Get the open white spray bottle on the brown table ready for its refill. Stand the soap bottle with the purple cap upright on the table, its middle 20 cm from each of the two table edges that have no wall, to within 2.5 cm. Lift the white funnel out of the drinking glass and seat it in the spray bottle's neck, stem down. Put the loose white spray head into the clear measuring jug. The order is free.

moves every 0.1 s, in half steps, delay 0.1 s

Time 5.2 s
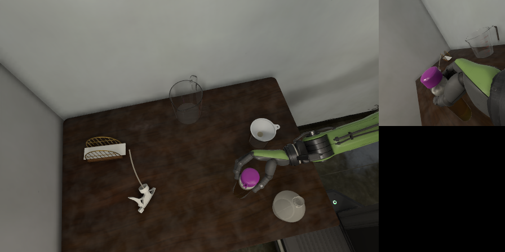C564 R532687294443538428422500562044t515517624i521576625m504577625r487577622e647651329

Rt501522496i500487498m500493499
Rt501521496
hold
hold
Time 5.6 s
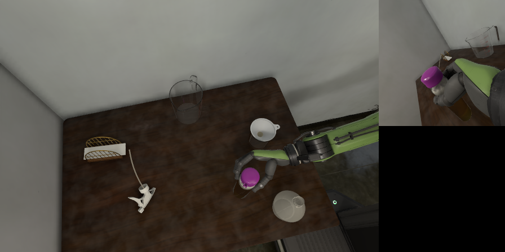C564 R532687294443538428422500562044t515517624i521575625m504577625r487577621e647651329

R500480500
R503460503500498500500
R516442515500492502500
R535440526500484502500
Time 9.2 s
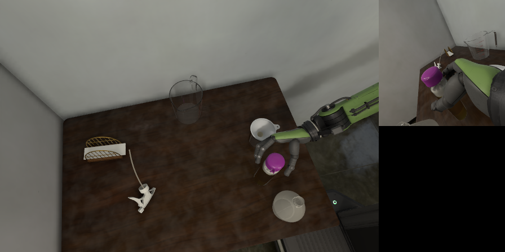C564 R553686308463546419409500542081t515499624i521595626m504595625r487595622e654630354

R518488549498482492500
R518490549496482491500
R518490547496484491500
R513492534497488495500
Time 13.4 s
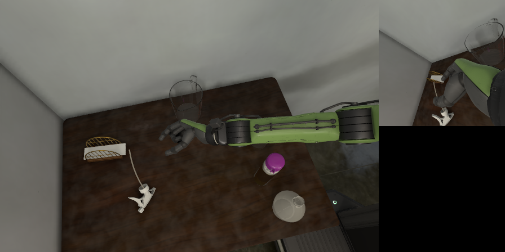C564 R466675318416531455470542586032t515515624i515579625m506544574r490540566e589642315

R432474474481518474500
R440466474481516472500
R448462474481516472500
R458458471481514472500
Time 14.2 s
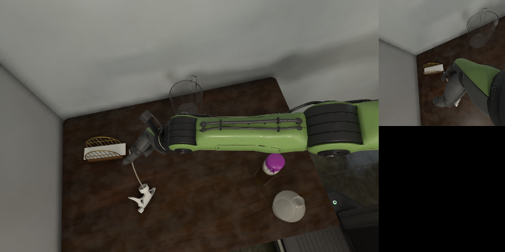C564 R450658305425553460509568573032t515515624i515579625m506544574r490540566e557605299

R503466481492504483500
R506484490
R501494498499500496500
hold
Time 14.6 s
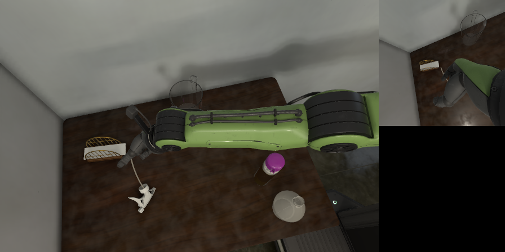C564 R451655303428556460514569571032t515515624i515580625m506544574r490540566e554597298

hold
hold
R500504500
R500514500e500516500
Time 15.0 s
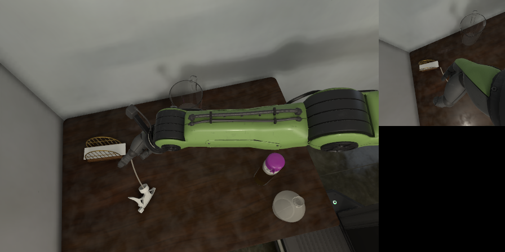C564 R451656303428556460514569571032t515515624i515579625m506544574r490540566e554597298

R500528500e500526500
R498536500e500534500
R500546500e500544500
R498552500e500546500
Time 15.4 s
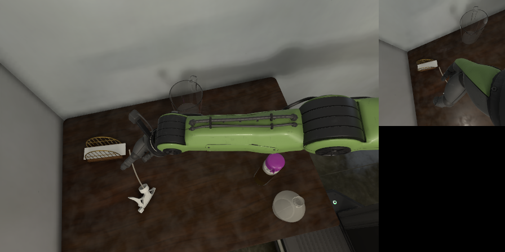C564 R450663304428556460514569571032t515515624i515580625m506544574r490540566e554604298

R500558500e500548500
R500554498e500548500
R498548499500500500500e500546500
R498544499e500546500
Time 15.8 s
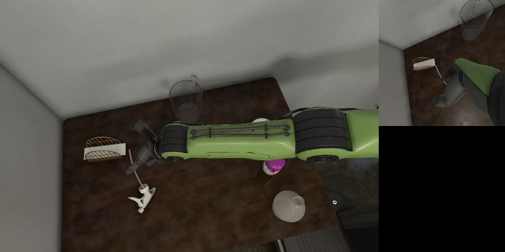C564 R451676303427555460514570571032t515515624i515580625m506544574r490540566e554614298

R498546500e500546500
R498546500e500548500
R498546500e500546500
R498544500e500546500
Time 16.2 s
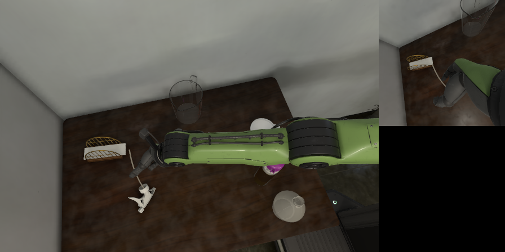C564 R451684303427555460513570571032t515515624i515580625m506544574r490540566e554624298

R500546500e500546500
R500548500e500548500
R500548500e500548500
R498548500e500546500
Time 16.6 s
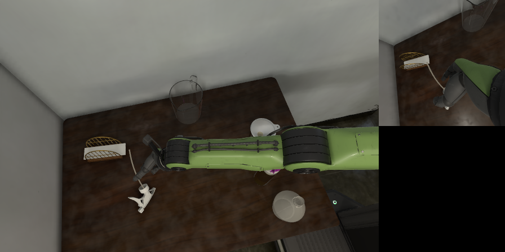C564 R451694304427555460514569571032t515515624i515580625m506544574r490540566e554634298

R498544500e500546500
R498544500e500546500
R500540498e500546500
R500534498e500546500
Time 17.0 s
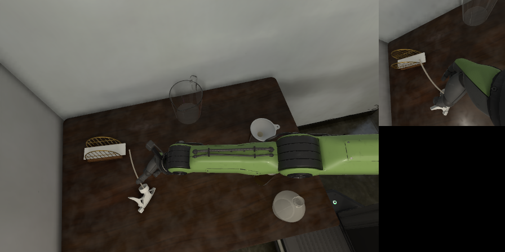C564 R451704304427556460514569571032t515515624i515580625m506544574r490540566e554644298

R500522498e500532500
R500512500e500514500
hold
hold
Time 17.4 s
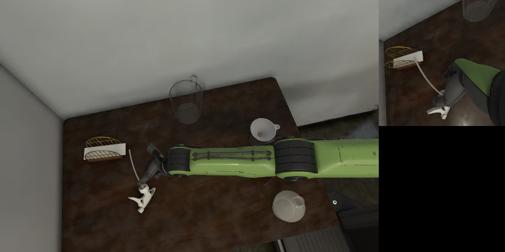C564 R450707303427556460514569571032t515515624i515580625m506544574r490540566e554648298

hold
hold
R501514485500498502500
R500528473499496506500
R499534469500494508500
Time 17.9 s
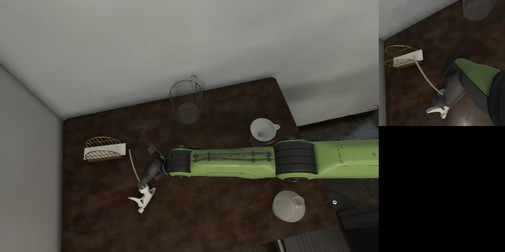C564 R450709301427554459512570571032t515515624i515580625m506544574r490540566e555651297

R498530474500494508500
R499522478500496508500
R500516484499498506500
R500512492
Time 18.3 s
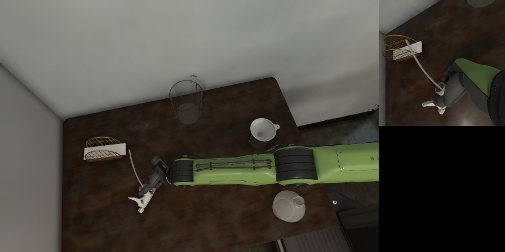C564 R450715296425550456506570571032t515515624i515580625m506544574r490540566e556655295

R499504496500498502500
hold
R500500500500500500500t500505500i500496500
R500500500i500495500
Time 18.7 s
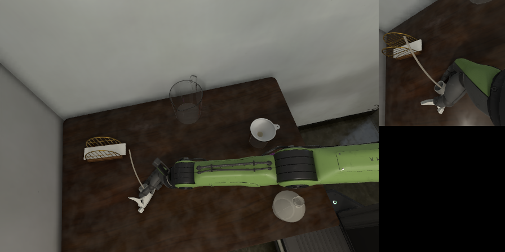C564 R450715296425550456505570571031t515515624i515579625m506544574r490540566e556654294

Rt500505500i500495500
Rt500504500i500496500
Rt500503500i500496500
Rt500503500i500496500
Rt500504500i500496500
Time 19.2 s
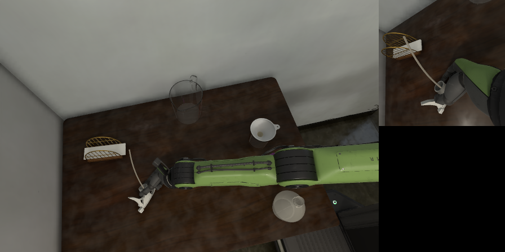C564 R450715296425550456505570571021t515522624i515571625m507544574r490540566e556654294

Rt500504500i500496500
Rt500504500i500496500
Rt500499500i499500500
Rt500503499i500496499m500500499r500501499
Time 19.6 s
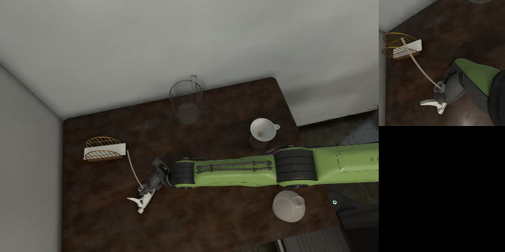C564 R450715296425550456505570571017t515524624i515569626m507544574r490540566e556654294

Rm500500497r500500497
Rt500505499i501495499
Rm500500497r500500497
Rm500500497
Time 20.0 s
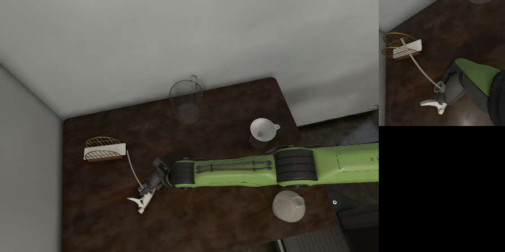C564 R450715296425550456505570571016t515525624i515568625m507544571r490540563e556654294

Rm500500497r500501498
hold
R500496500
R494478499
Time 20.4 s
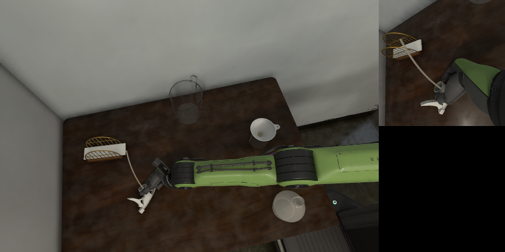C564 R450715296425550456505570571016t515525624i516568625m507544568r490541561e556654294

R486458501499500502500
R478434510501500506500
R477422524505498505500
R485420547511494501500
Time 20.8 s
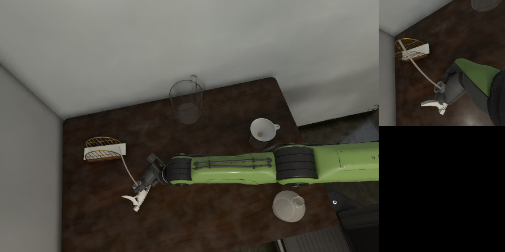C564 R446703298424549456503569572016t515525624i516568625m507544568r490541561e554650296

R492424568518490498500
R506436583523486494500
R518444590527486491500
R526450590529484491500
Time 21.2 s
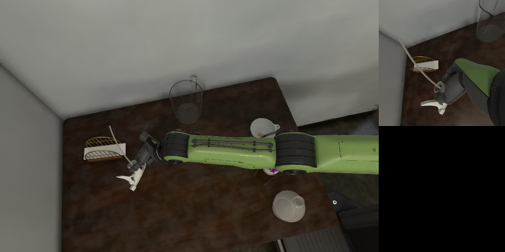C564 R447689315430558458498557582016t515525624i516568625m507544568r490541561e555648304

R530450587528484489500
R533448584528484489500
R537446584528484489500
R541448583529484491500t502504499i500496499
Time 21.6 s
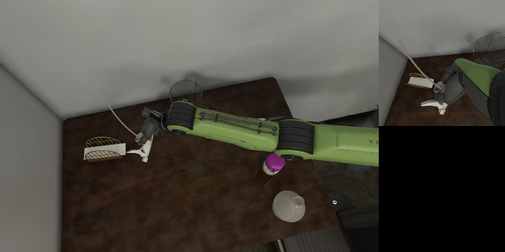C564 R454678333440571464491539592016t515525624i516568625m507544568r490541561e557650314

R542452580529484491500
R545458573531484492500
R546460569532484494500
R549464564532486494500
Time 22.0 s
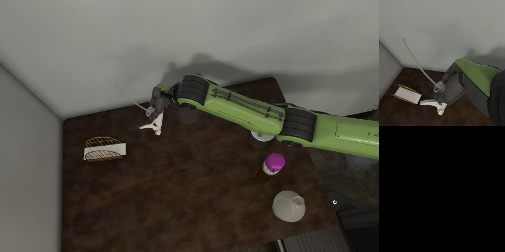C564 R464669350448581475482518597016t517525624i515568625m507544568r490541561e562653323

R547466558532486494500t499504500
R549468556533486494500
R548468554533486492500
R550468552533488490500
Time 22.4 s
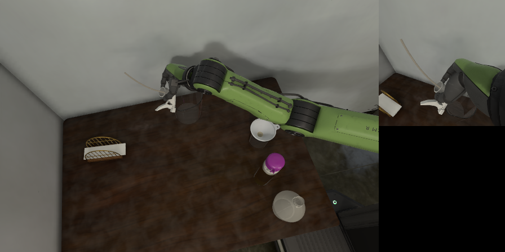C564 R474662363454588490472496596016t516525624i515568625m507544568r490541561e568657333

R549472548533490490500
R546482544531490490500
R540494537528492489500
R530512528520494491500
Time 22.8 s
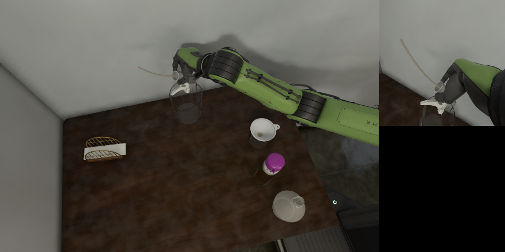C564 R484659373460591508464477590016t515525624i515568625m507544568r490541561e575660341

R518528516513496493500
R510522508507498496500
hold
R500500500
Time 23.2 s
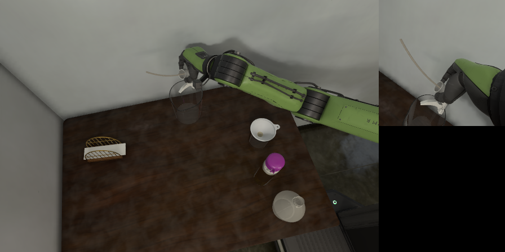C564 R487662376463592513462472588016t515525624i515568625m507544568r490541561e579663344

hold
R500502498
R501512496498502499500
R502524493
R504530491497502497500
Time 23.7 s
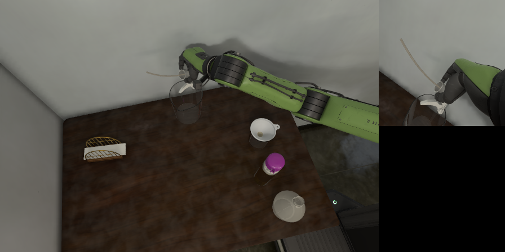C564 R487664375464592512462473589016t515525624i515568625m507544568r490541561e579664343

R504532491497502495500
R502532491496500493500
R502534493496500493500
R501534496499500494500
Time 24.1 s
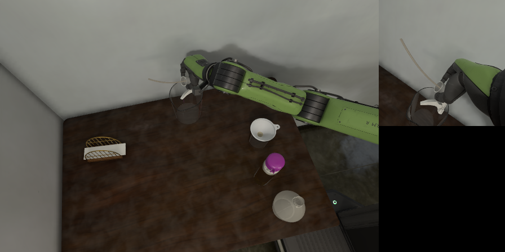C564 R488672373468594510462477590016t515525624i515568625m507544568r490541561e580666342

R501534496499498496500
R499532496499498496500
R498534499499498494500
R498534500
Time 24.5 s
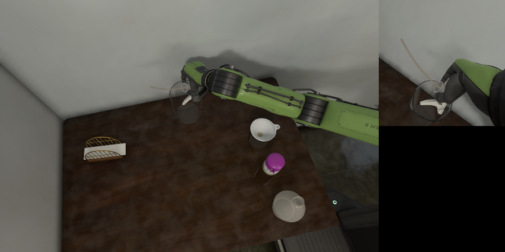C564 R488678373471595509460479589016t515525624i515568625m507544568r490541561e580668341

R498534500499500496500
R498530500497500497500
R498528500
R498524500500498498500
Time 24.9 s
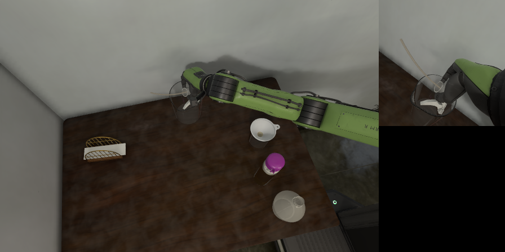C564 R487686373474596508459482589016t515525624i515568625m507544568r490541561e581669340

R500524500499498496500
R500520500
R498520500498500499500
R498522500497500497500
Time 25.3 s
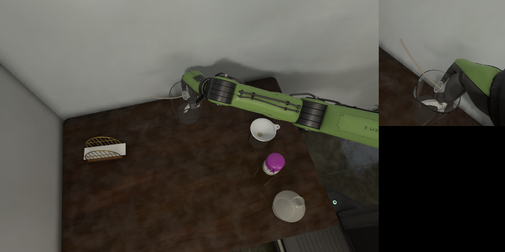C564 R487691373475597507458483589016t515525624i515568625m507544568r490541561e581670339

R496522501497500497500
R498512500
hold
hold
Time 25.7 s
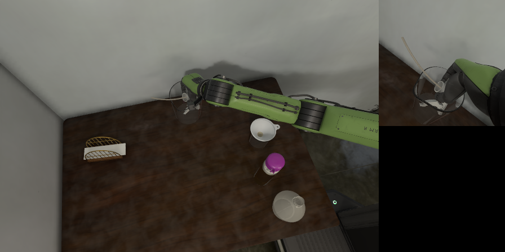C564 R487693373477597506458485590016t515525624i515568625m507544568r490541561e580670339

hold
Rt500502500i500498500
Rt501500500i500500501
Rt500498500i500501500
Rt500497500i500502500
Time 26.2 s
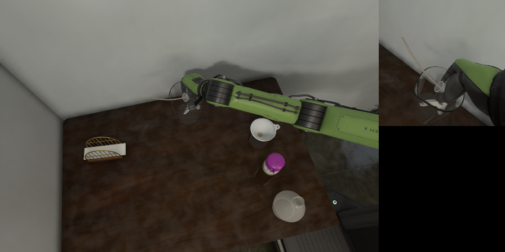C564 R487694373477597506458485590017t515525625i515569626m507544568r490541561e580671338

Rt500496500i500504499
Rt500495500i500505500m500500502r500500501
Rm500500504r500499503
Rm500500504r500499504
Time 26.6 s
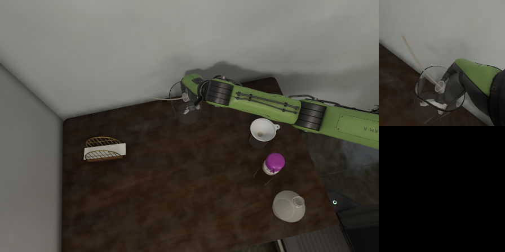C564 R487694373477597506458485590024t515520625i515574625m507544569r490541562e580671338

Rm500500503
Rr500500502
Rm500500501
hold
Rm500500501
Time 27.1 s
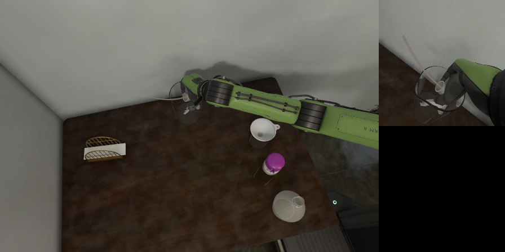C564 R487694373477597506458485590025t515519625i515575625m507543574r490540566e580671339

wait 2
R500498500
R500492500e498490499
R500482500e500480498
R500472498e500472498
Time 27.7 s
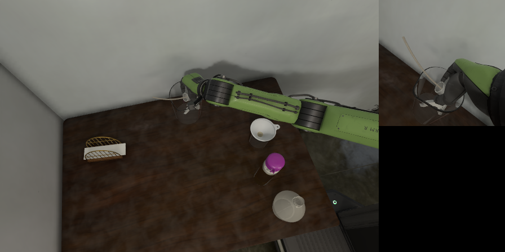C564 R487691373477597506458485590025t515519625i515575625m507543574r490540566e580668339

R501466498e500466500
R500458500e500458500
R500450500e498452500
R500442500e496450501
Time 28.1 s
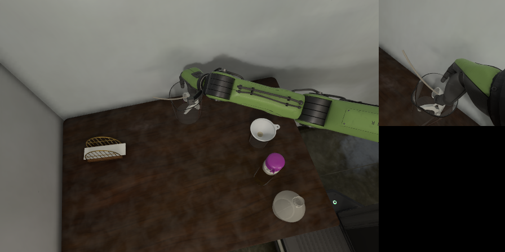C564 R487682373477597506458485590025t515519625i515575625m507543574r490540566e580660338

R502448500e498454500
R502454500e498456500
R500456500e498456499
R500458500e498456499
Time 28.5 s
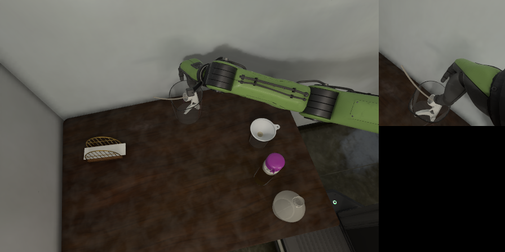C564 R487671373477597506458485590025t515519625i515575625m507543574r490540566e580650339

R500456500e500456500
R501458498e500456500
R500456498e500456500
R500456500e498456499
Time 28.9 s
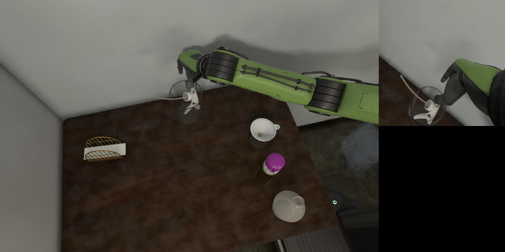C564 R487663373477597506458485590025t515519625i515575625m507543574r490540566e580641339

R500456500e498456500
R502456500e500456500
R502454500e500454500
R500454500e498454500
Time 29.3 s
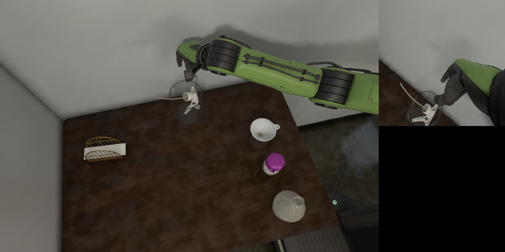C564 R487652373477597506458485590025t515519625i515575625m507543574r490540566e580631339

R500454500e498456499
R500460500e500458498
R500458500e500456500
R500454500e500454498
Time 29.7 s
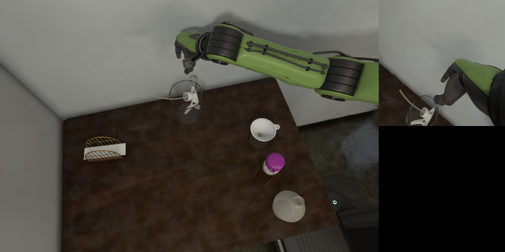C564 R487645373477597506458485590025t515519625i515575625m507543574r490540566e580622339

R500452498e498454499
R501454498e498456500
R502456500e500456500
R500456500e500456500
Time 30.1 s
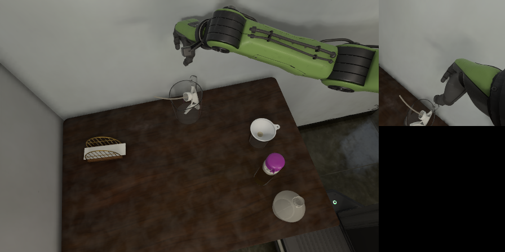C564 R487634373477597506458485590025t515519625i515575625m507543574r490540566e580612339

R500458500e500456498
R500464500e500458498
R500474500e502466500
R500484498e500478498
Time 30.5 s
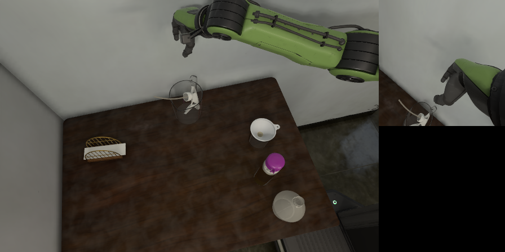C564 R487627373477597506458485590025t515519625i515575625m507543574r490540566e580604339

hold
R500498500
hold
hold
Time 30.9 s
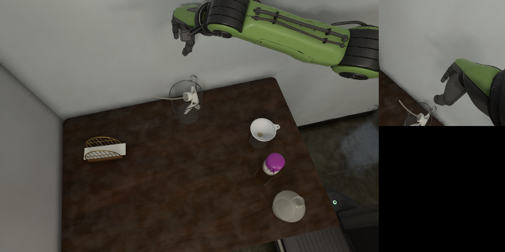C564 R487627373477597506458485590025t515519625i515575625m507543574r490540566e580603338

hold
R517520484505496497500t500493500i500508500
R535544467509490494500t500484500i500516500
R553566456513486493500t500477500i500522500
R563572456513482493500t500479499i500520499
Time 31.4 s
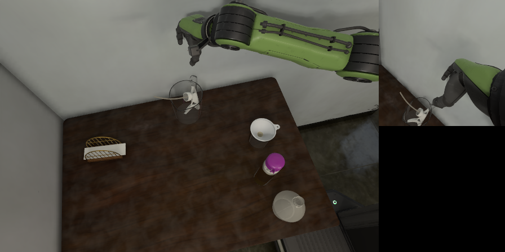C564 R493635368480597510452481586049t515503625i515591626m507543574r490540566e588610340

R571576456513480495500t500487499
R574574459511478495500
R577574460509478496500
R579572460505478495500
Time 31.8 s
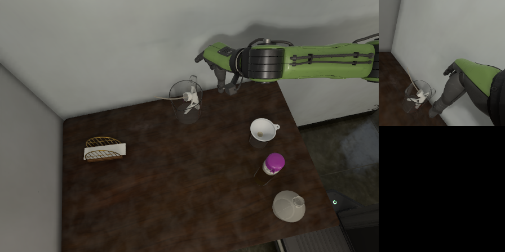C564 R510650360481597515439476575068t515490624i515603625m507543574r490540566e608618346

R578570458502478493500
R580568458500480492500
R583566459498482492500
R585564459496482491500
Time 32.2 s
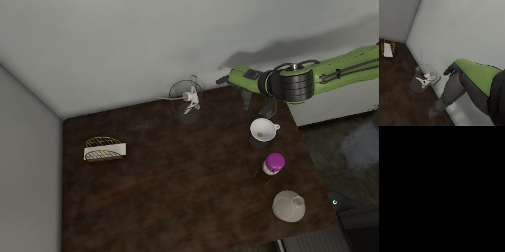C564 R529666351484598513426480564068t515490624i515603625m507543574r490540566e625619352

R586562458492482492500
R586562458490484492500
R580566464487486491500
R568570467487488491500
